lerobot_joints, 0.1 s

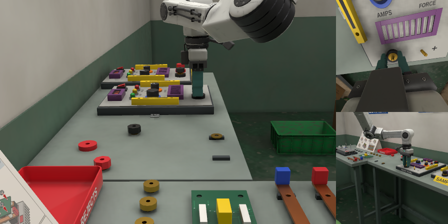R joints -39 40 101 104 -39 -94 -64, 620 -201 48, 0 1 -100, -7 -100 -1, 32. Torso joints 568. Base. Camera 734 823 310, -3 -95 -30, -100 3 -3
{"j1.pos": -39.0, "j2.pos": 40.3, "j3.pos": 101.0, "j4.pos": 103.8, "j5.pos": -39.4, "j6.pos": -94.0, "j7.pos": -64.4, "grip.pos": 34, "t1.pos": 567.5, "forward.pos": 0.0, "left.pos": 0.0, "turn_left.pos": 0.0}

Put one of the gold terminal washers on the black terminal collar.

{"j1.pos": -39.0, "j2.pos": 40.4, "j3.pos": 100.9, "j4.pos": 104.1, "j5.pos": -39.5, "j6.pos": -94.3, "j7.pos": -64.6, "grip.pos": 42, "t1.pos": 567.3, "forward.pos": 0.1, "left.pos": 0.0, "turn_left.pos": 0.0}
